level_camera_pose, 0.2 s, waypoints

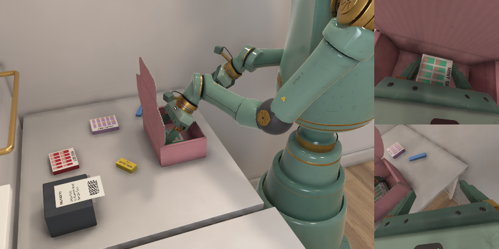R 60 630 1133, -74 65 17, 22 0 98, 110. L -83 679 906, -61 76 -23, -35 0 94, 74. Base. Camera 712, 0 57 82, 100 0 0
R515657533426565517522500598110 L479670476439576477465500594074 B500500500

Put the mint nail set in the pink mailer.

L480672477439576478465500594069
